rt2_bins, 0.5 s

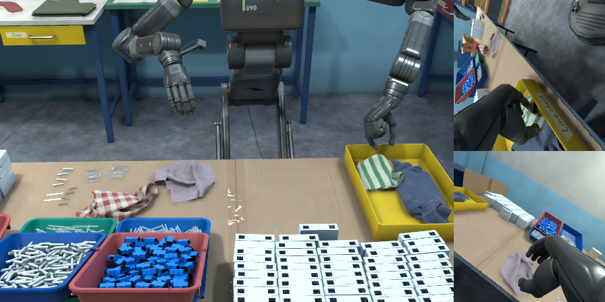R 465 -248 163, 31 22 -93, 93 12 34, 44, tips 14 18 124, 21 76 125, 4 76 125, -13 77 121, -28 79 109. L 548 311 74, 45 24 -86, -1 96 26, 18, tips 15 -24 124, 15 -70 126, 6 -44 75, -10 -40 66, -22 -39 60. Base. Camera 1726 -180 808, -85 3 -53, 4 100 -1

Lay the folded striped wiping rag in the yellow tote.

0 128 128 128 128 128 128 139 128 128 128 128 128 128 128 128 128 128 128 128 128 128 128 129 127 118 122 119 124 207 128 128 128 128 128 128 128 128 128 128 128 128 128 128 128 128 128 128
